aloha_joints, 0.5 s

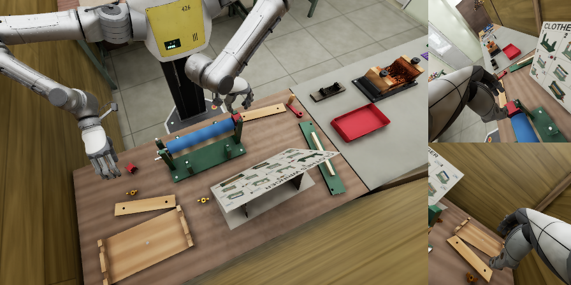R joints 88 105 -96 131 -149 40 -98, 553 -407 1049, 41 -4 -91, 91 0 41, 66, tips 12 10 134, 25 91 135, 7 92 136, -11 93 131. L joints 118 33 -108 92 -71 99 -19, 534 71 1089, 4 1 -100, 2 -100 -1, 38, tips 14 -24 134, 26 -77 135, 7 -78 136, -11 -44 71. Torso joints 727. Base. Camera 914 -155 1687, -42 13 -90, 39 92 -5
[2.061, 0.576, -1.884, 1.598, -1.246, 1.735, -0.327, 0.36, 0.014, -0.024, 0.134, 0.026, -0.077, 0.135, 0.007, -0.078, 0.136, -0.011, -0.044, 0.071, 1.527, 1.839, -1.677, 2.281, -2.607, 0.702, -1.715, 0.63, 0.012, 0.010, 0.134, 0.025, 0.091, 0.135, 0.007, 0.092, 0.136, -0.011, 0.093, 0.131, 0.727, 0.000, 0.000, 0.000]

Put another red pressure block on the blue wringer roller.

[2.079, 0.580, -1.888, 1.596, -1.233, 1.740, -0.338, 0.37, 0.014, -0.024, 0.134, 0.026, -0.078, 0.135, 0.007, -0.078, 0.136, -0.011, -0.044, 0.070, 1.527, 1.840, -1.677, 2.282, -2.607, 0.702, -1.714, 0.63, 0.011, 0.009, 0.134, 0.025, 0.092, 0.135, 0.007, 0.092, 0.136, -0.011, 0.093, 0.131, 0.727, 0.000, 0.000, 0.000]
